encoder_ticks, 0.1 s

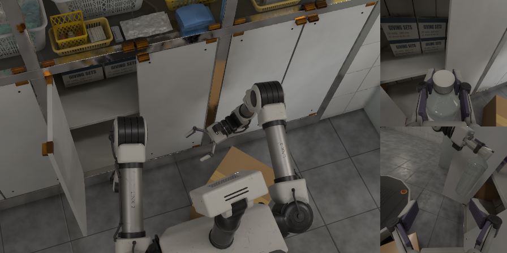R joints 113 7 99 68 -72 0, 499 -92 625, -16 92 -35, 94 25 24, 96. L joints 121 -13 130 -10 88 6, 591 126 682, 91 -35 -21, -35 -94 1, 35. Torso joints 367. Camera -277 282 2257, 46 -21 -86, -32 -95 6
3339,2129,3176,2824,1234,2049,96,3428,1894,3522,1930,3049,2112,35,367

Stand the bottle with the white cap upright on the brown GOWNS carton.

3275,2115,3196,2931,1191,2013,96,3389,1897,3558,1816,3126,2060,0,367
